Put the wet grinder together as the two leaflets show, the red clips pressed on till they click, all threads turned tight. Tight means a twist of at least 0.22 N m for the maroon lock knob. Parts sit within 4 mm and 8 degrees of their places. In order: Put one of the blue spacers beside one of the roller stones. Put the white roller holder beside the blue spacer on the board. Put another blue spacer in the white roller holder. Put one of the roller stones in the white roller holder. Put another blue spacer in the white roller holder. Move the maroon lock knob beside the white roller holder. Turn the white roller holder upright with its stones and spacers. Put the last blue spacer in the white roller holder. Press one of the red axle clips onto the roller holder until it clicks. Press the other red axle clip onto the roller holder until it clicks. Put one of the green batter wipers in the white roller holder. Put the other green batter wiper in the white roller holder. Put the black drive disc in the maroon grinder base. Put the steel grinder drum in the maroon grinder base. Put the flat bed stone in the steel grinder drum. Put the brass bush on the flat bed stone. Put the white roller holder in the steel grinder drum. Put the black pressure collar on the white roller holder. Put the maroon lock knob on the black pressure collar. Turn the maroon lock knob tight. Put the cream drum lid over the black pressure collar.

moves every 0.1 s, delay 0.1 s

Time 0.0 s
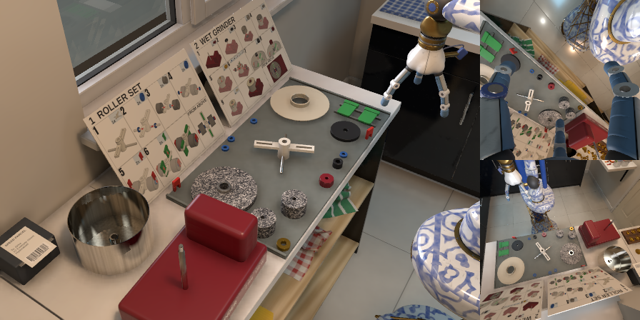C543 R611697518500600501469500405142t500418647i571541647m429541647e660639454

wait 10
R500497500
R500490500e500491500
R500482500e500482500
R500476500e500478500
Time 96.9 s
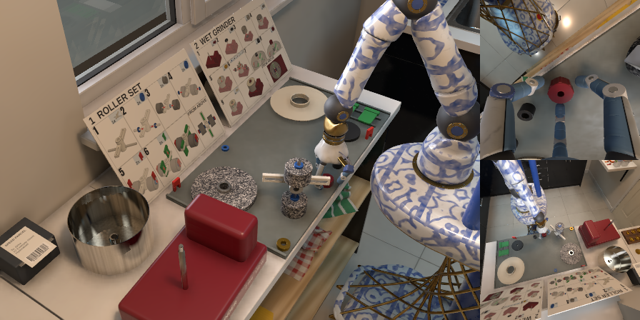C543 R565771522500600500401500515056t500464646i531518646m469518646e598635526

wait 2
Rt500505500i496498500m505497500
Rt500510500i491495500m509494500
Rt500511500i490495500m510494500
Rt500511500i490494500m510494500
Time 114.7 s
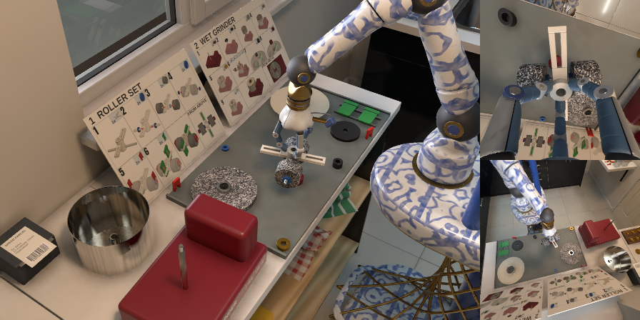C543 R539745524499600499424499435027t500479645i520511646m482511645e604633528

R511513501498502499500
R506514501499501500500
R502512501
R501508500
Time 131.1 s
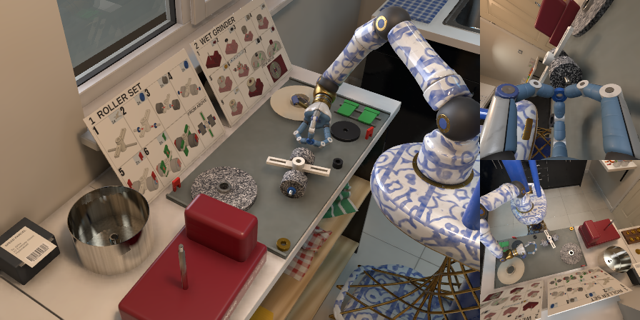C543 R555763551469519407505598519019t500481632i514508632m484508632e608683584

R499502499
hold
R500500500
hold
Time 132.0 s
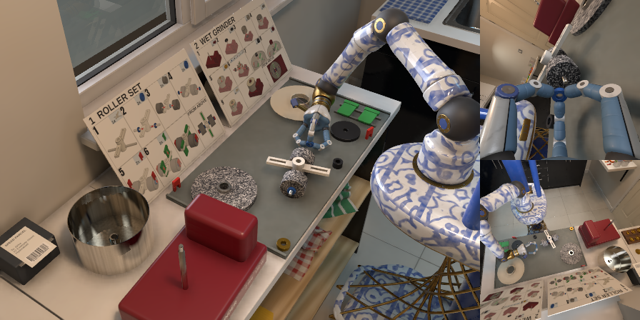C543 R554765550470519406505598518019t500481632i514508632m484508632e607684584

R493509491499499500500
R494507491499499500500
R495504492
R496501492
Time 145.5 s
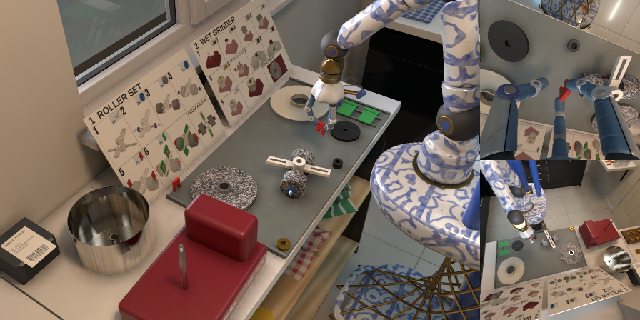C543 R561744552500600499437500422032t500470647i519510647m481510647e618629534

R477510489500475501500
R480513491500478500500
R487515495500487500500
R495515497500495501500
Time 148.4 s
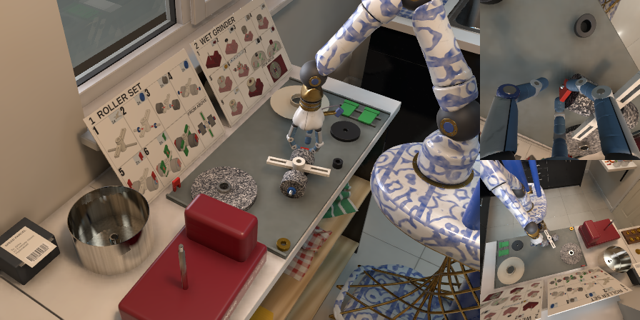C543 R551761546500600499468500405032t500470647i519510647m481510647e604638543

Rt500499500i501500500m499501500
Rt500498500i501501500m499501500
Rt500497500i502502500m498502500
Rt500499500
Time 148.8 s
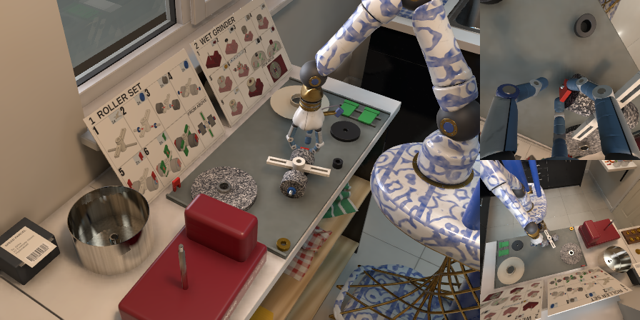C543 R551761546500600499468500405035t500469647i520510647m479511647e604638543

Rt500502500
Rt500504500
Rt500503500
hold
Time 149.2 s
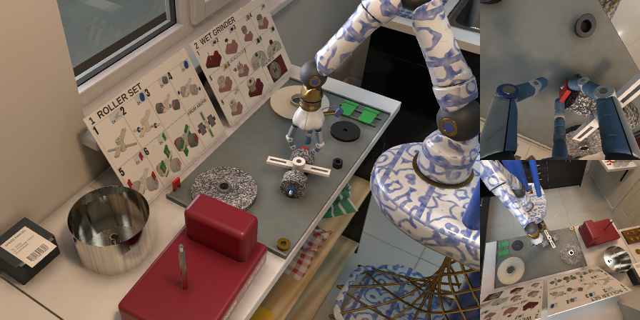C543 R551761546500600499468500405036t500470647i522511647m478512647e604638543

hold
hold
R500495500
R500489500
R500487500499500500500i501501500m498501500
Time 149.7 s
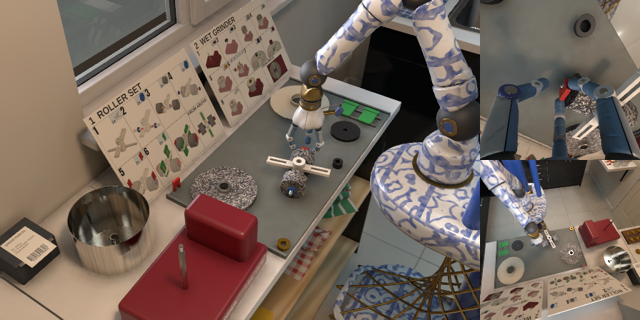C543 R551760546500600499468500405036t500472647i522511647m478512647e604638543

R500489500i503503500m497502500
R500494500
hold
hold
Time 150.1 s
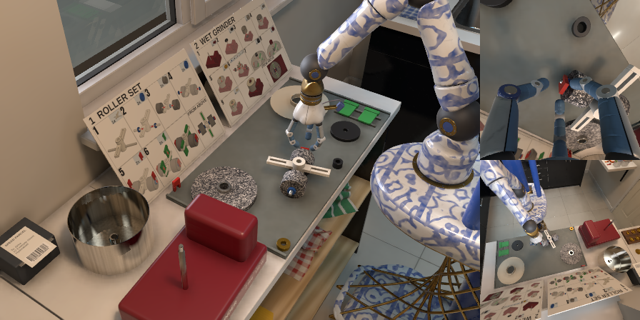C543 R551756546500600499468499405041t500472647i525514647m475514647e607636542

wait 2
R500500499t500503500i497498500m503498500
R499500498501499500500t500505500i495497500m505497500
R499500498t500505500m505497500
R499500498t500505500i495497500m506497500
R499500498t500505500i495497500m506497500
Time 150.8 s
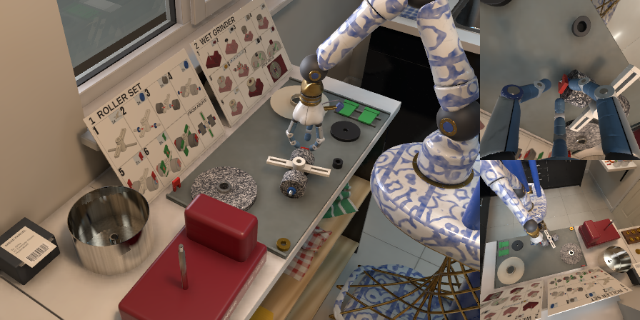C543 R550757545500600500469500405032t500476647i521512647m479512647e607636541

R499500498t500505500i495497500m506497500
Rt500505500i495497499m506497499
Rt500505500i495497499m506497499
Rt500505500i495497500m505497500
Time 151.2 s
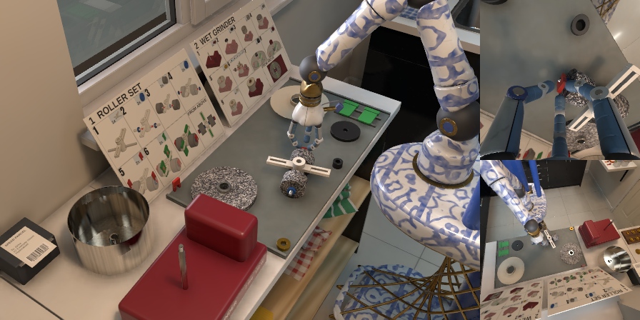C543 R550757544500600500469500405017t500483647i515508647m487508647e606636541

Rt500505500i496498500m504498500
Rt500505500i496498500m504497500
Rt500505500i495497500m505497500
Rt500505500m505497500
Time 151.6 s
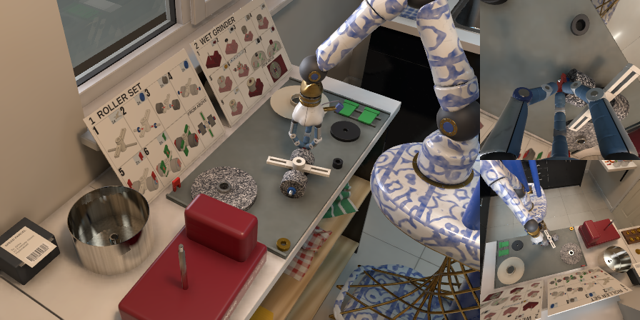C543 R550757544500600500469500405007t500488647i510506647m491505647e606636541

Rt500505500i495497500m504498500
Ri497498499m502499499
Rt500505497i494497496m507496496
Rt500505497i493496496
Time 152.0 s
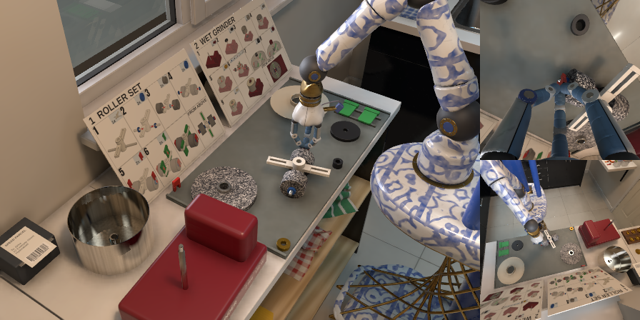C543 R550757544500600500469500405000t500492647i507504647m494504648e606636541

R500502500
R500505500
R500506500
R501507500i494497497m507496497
R501508500501500500500
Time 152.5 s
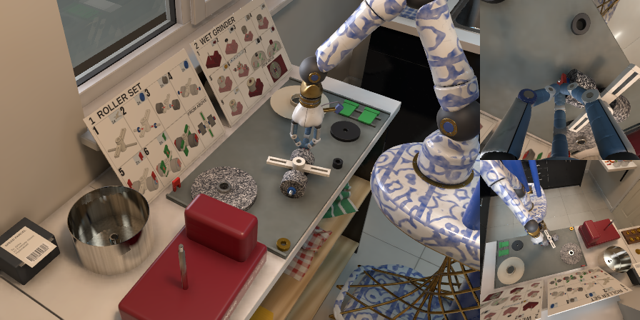C543 R550758544500600500469500405000t500492647i507503647m494503647e606637542

R500500500500500500500t500504498m506497497
hold
Ri494497497m506497497
hold
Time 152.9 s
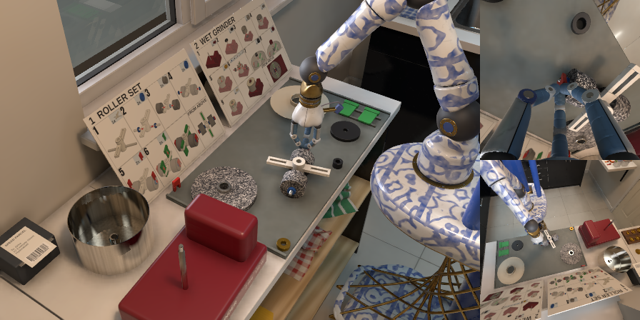C543 R550757544500600500469499405000t500492647i507503647m494503647e606636541

hold
hold
R502494500i495497497m506498497
R502487500501500500500
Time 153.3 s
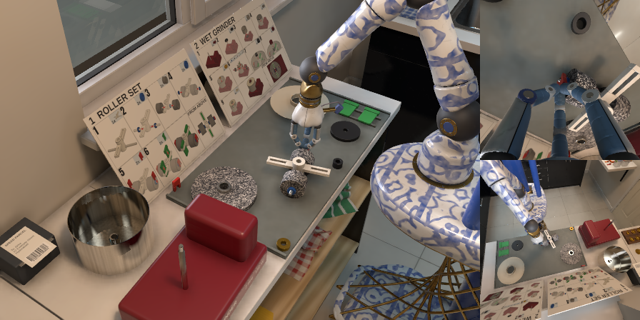C543 R550757544500600500469500405000t500492647i507503647m494503647e606636541

R502477501
R501468501
R500459500t500503498
R499455500
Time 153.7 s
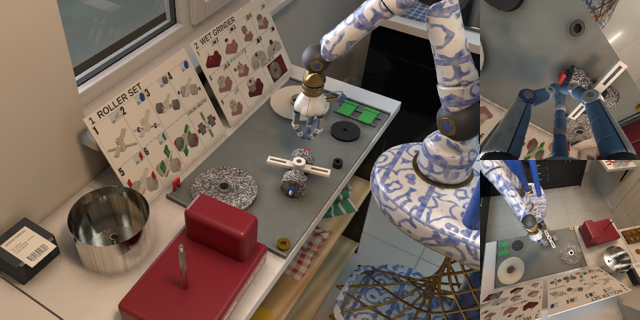C543 R550746545499600501468500405000t500492647i507503647m494504647e611632537

R499457500
R500462500
R500472500
R499482500
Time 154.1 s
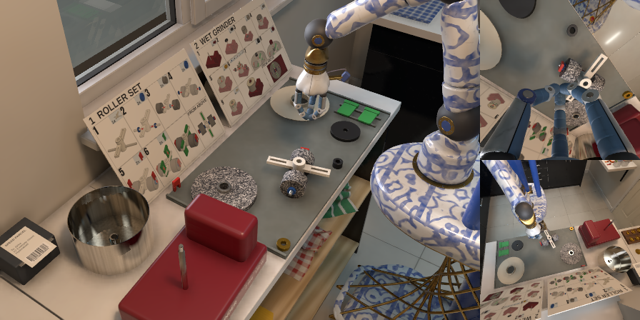C543 R550729544499600501469501405000t500492647i507503647m494503647e619627529

R499492500m505497497
R500497501
hold
hold
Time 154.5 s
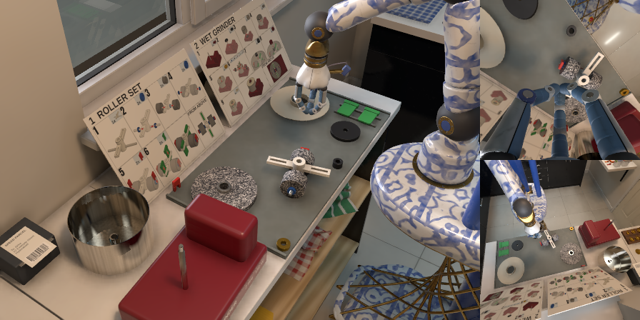C543 R550725544500600501469500405000t500492647i507503647m494503647e621627527

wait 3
R499501500
hold
R500500501
Ri496497497
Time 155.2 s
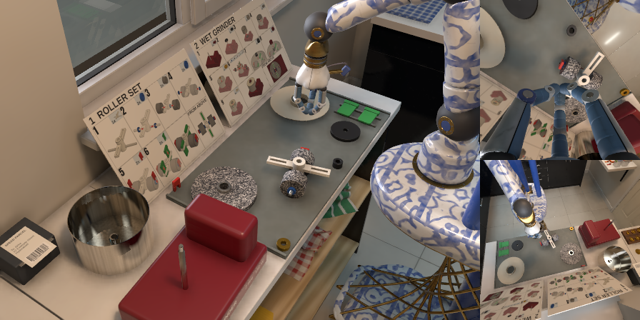C543 R550726544500600501469500405000t500492647i507503647m494503647e621627528

hold
Rm505498497 B500501500
B500506500
B500512500
B500518500
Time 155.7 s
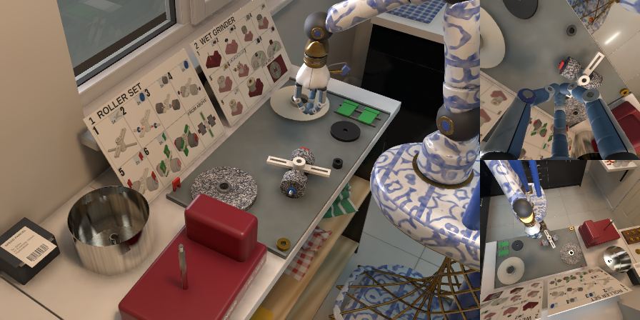C543 R550726544500600500469500405000t500492647i507503646m494503647e620627527

B500524500
B500530500
B500535500
B500540500
